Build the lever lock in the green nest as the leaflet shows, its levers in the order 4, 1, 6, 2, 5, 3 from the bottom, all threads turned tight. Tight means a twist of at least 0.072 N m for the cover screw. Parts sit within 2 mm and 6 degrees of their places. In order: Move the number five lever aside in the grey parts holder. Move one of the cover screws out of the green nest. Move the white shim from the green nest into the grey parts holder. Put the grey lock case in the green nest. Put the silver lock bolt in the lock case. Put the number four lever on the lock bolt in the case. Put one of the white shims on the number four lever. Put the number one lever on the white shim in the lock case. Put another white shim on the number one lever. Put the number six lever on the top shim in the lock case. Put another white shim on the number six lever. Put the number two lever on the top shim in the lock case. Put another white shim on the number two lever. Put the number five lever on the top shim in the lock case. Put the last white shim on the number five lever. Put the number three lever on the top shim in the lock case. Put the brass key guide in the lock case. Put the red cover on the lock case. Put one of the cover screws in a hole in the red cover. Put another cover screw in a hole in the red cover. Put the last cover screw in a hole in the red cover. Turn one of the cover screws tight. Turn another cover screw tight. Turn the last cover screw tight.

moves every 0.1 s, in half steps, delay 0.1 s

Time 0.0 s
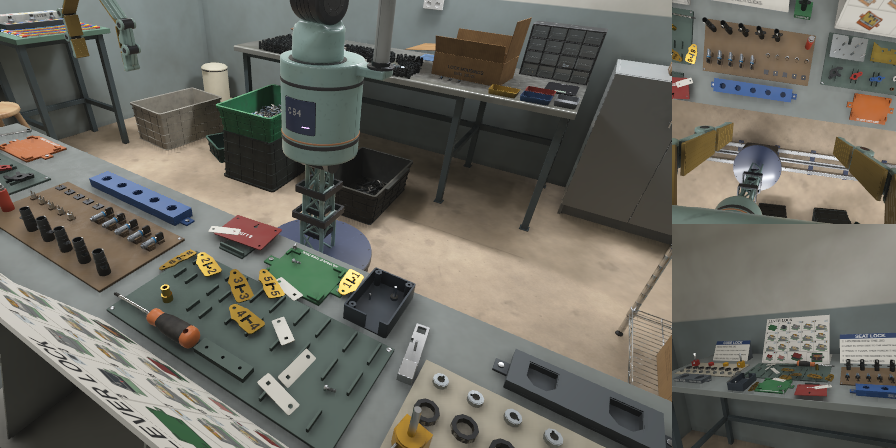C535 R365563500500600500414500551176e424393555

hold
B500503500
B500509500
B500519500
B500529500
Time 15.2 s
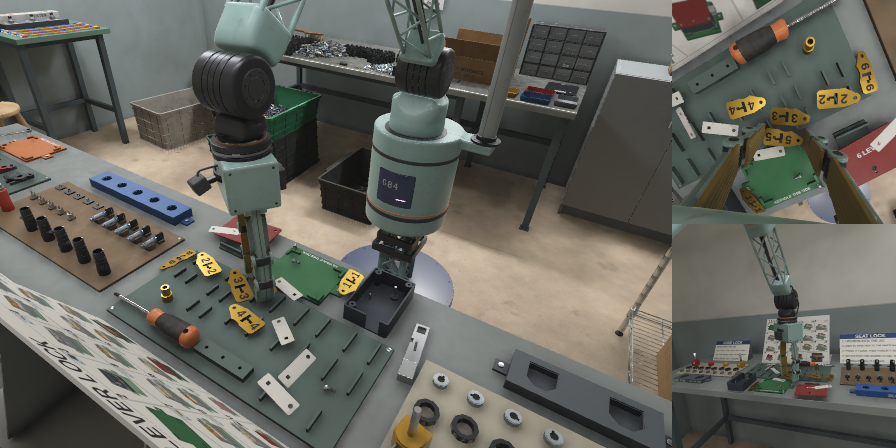C535 R467625391505600497461505592074e506456464

hold
R500500500500500500495
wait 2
R502486498
R509474493502498500500
R531474473502496502500
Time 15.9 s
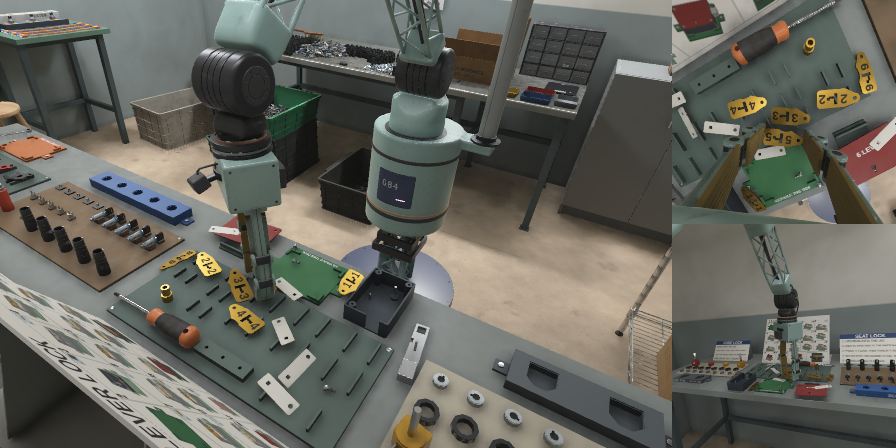C535 R468624390505600496461505592074e506456465

R555488451502494504500
R577496433504492504500
R587502426504492504500
R581504429502492504500
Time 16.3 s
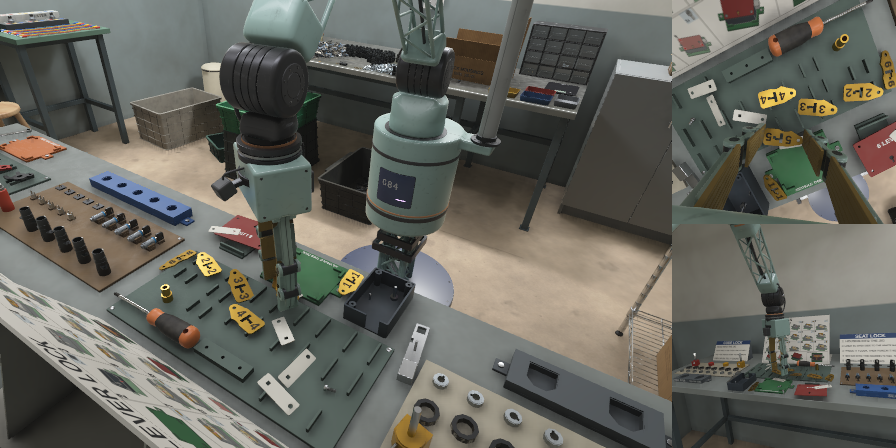C535 R483621377501600500456501590074e518457457

R566504444500492502500
R541506466
R518512484498498498500
R504508496
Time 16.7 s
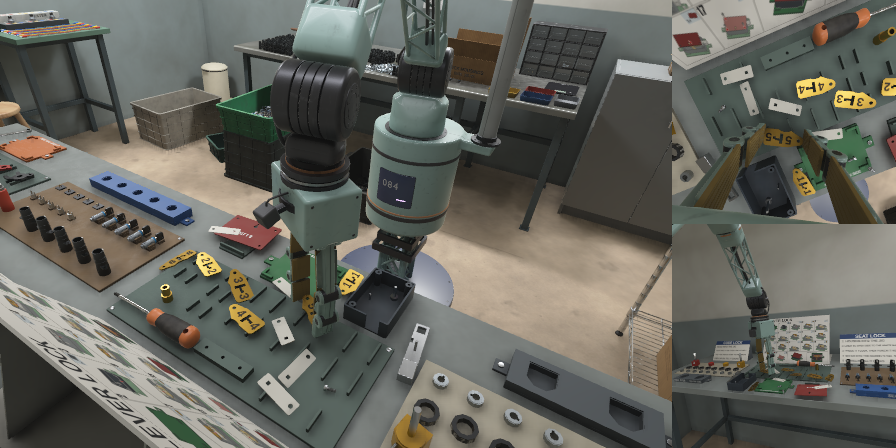C535 R493623369499600501453499588074e524460451

R500502500
hold
R500500500
hold
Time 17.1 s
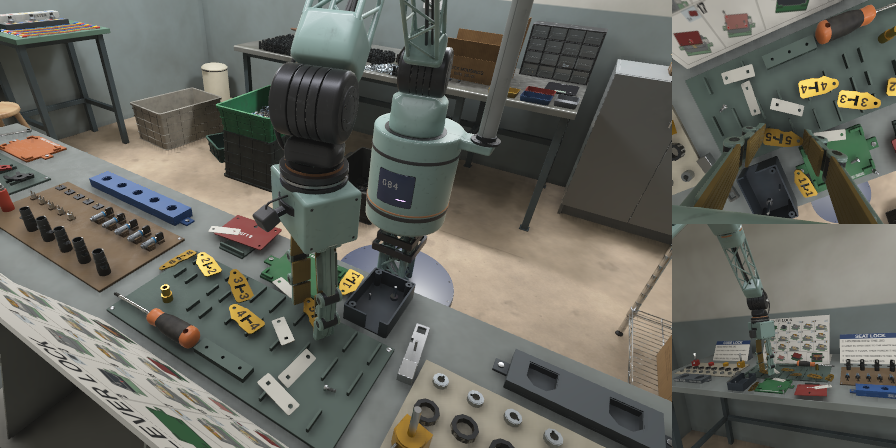C535 R493623369500600500452500588074e524460452

hold
R500506500498500500500
R500510500496500498500
R500512500494500497500
R498508500494500497500
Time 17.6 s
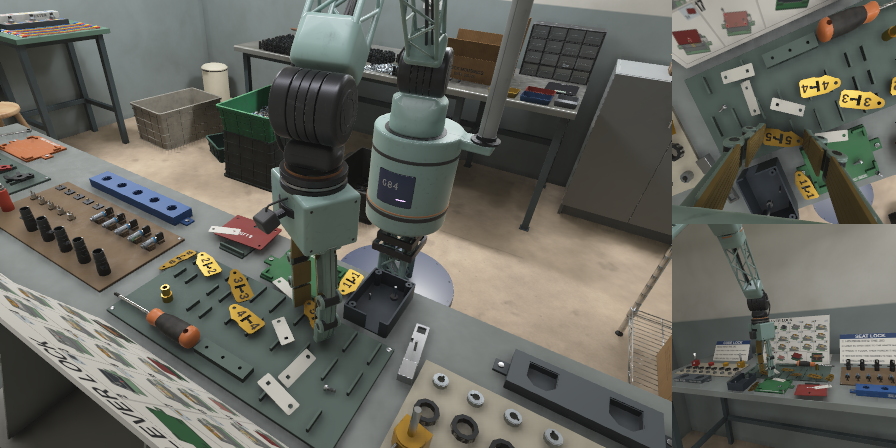C535 R493625369501600498452502588074e523460452

R500506502
hold
R500500500
hold
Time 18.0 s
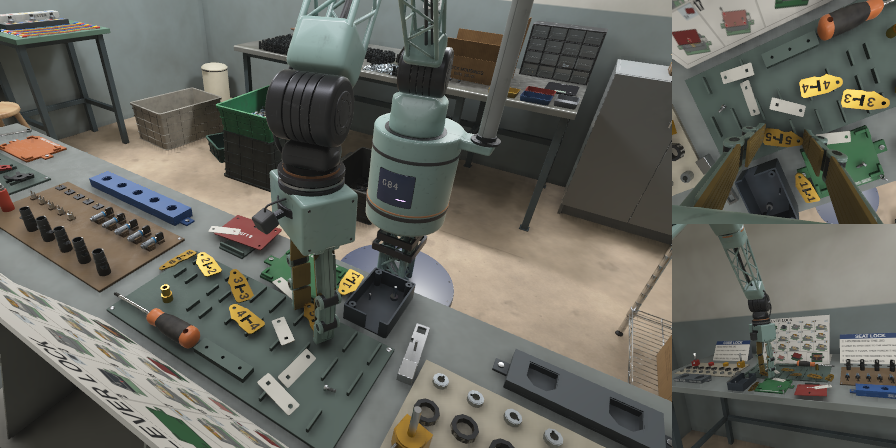C535 R493626369502600496453504588074e523460452

R500500500500500500510
R500500500500500500506
hold
hold
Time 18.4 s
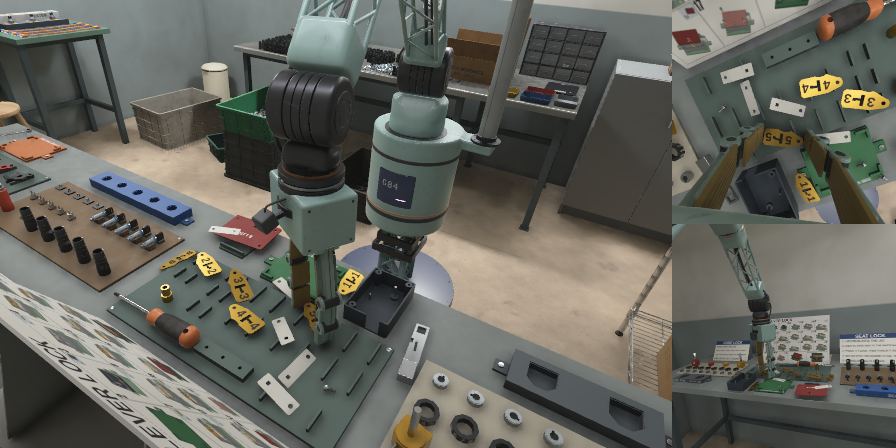C535 R493626369502600497453504588080e523460452

hold
hold
R500486502500502498500
R497476510501506494460
R489476535506516482460
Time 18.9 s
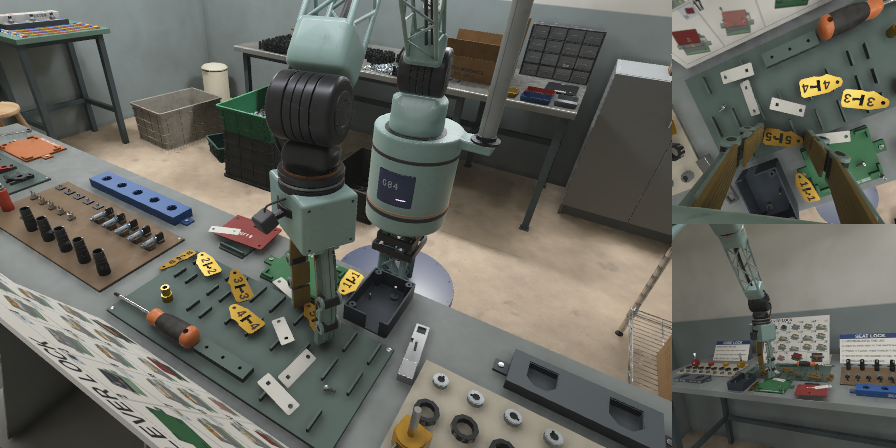C535 R493624369503600497454504588077e522459454

R480488560511530469460
R473492576510538457460
R474492584509542449500
R472494586510544443500
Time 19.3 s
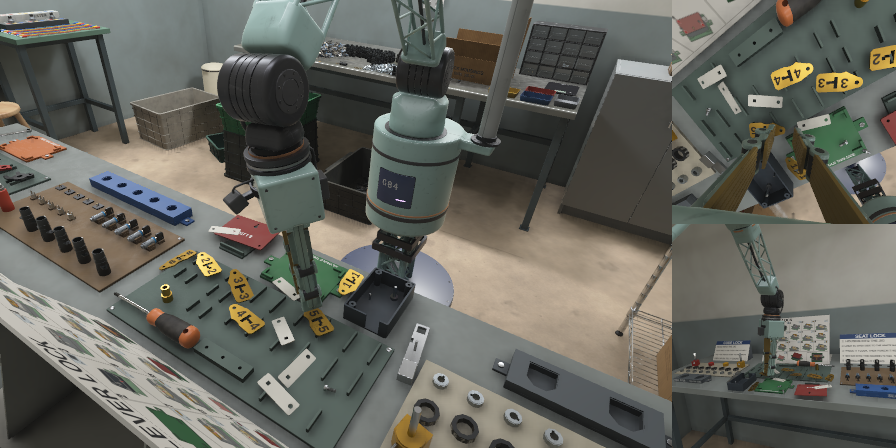C535 R489621382525597499476507597021e507459460

R472496582508544438500
R474494578504544438500
R475492576500544438500
R478494566499538444500
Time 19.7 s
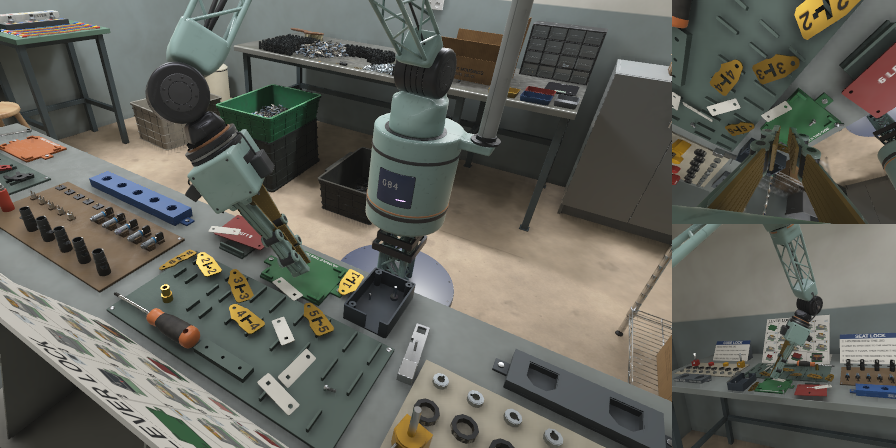C535 R484620397556582491507506600017e488464468

R481498550498532454500
R491504531499520470500
R494512516500508484500
R500512504
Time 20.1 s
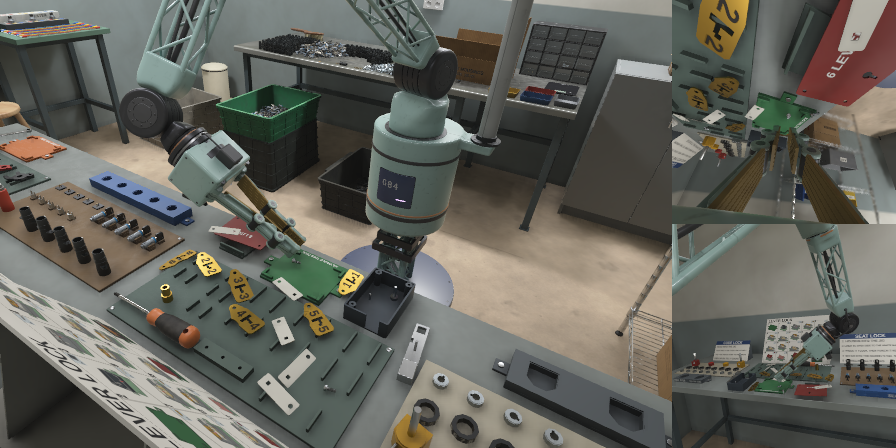C535 R480619409576560474532501595017e468474477

hold
hold
hold
hold
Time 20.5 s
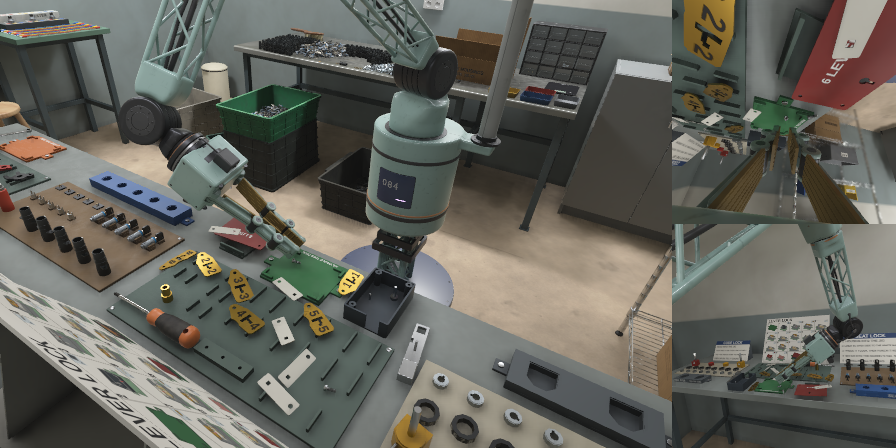C535 R480620409577559474532500595017e467475476

R500510500
R500518500
R500522500
R500518500
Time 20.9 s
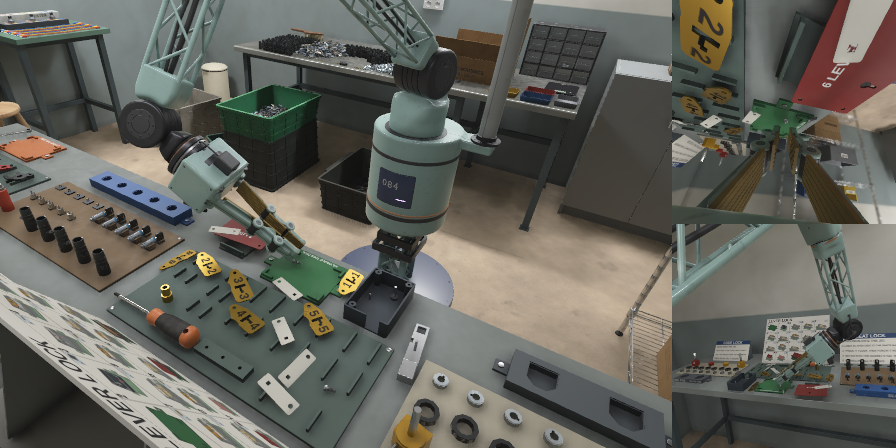C535 R480623409577559474532500595017e466477475

R500514500
R500512500
hold
R500504500500502500483
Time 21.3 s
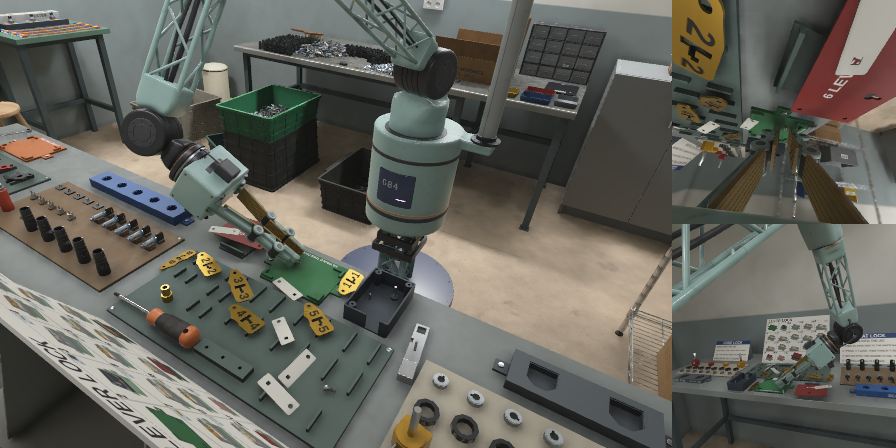C535 R480626409577559474532500595017e465479475

R500502500
hold
hold
hold
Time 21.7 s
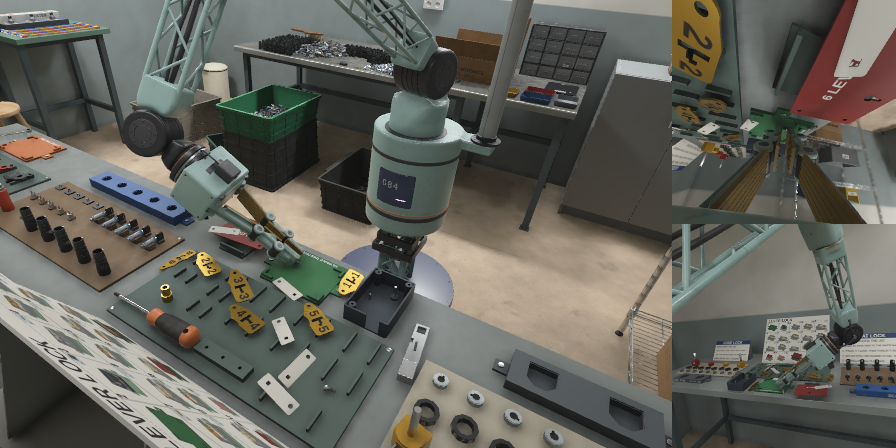C535 R480626409577559474533500595008e465479475

hold
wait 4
R498488500
R492474501500502500500
R472470501502508500500
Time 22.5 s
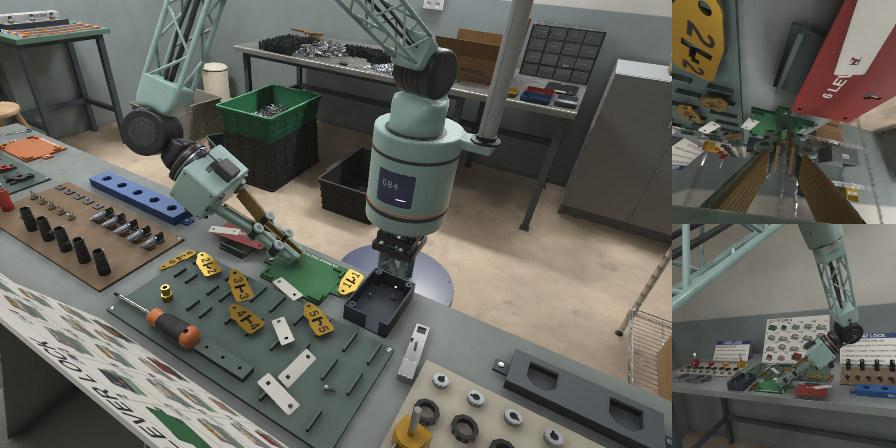C535 R479623409576559473533500594008e465477476

R450478499500516500500
R428488497498522500500
R418498498498526500500
R434506498500520500500
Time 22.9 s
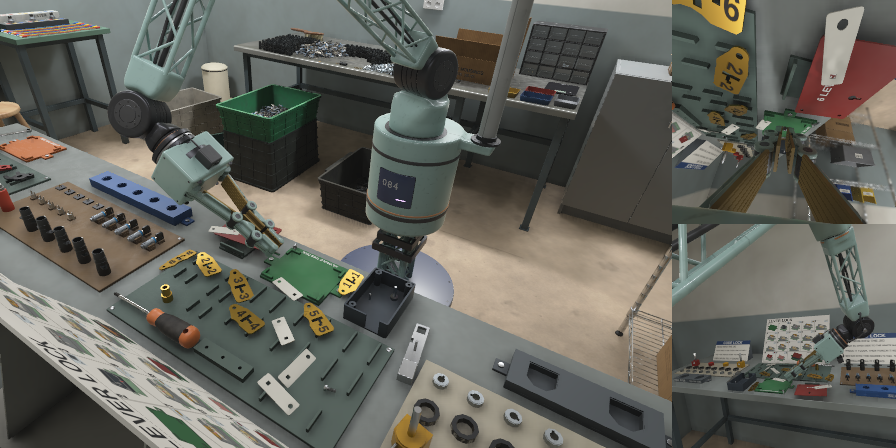C535 R467620409573559465544500590008e463475481

R460512498500514500500
R480512498500508502500
R490510501
R494512499500502502500
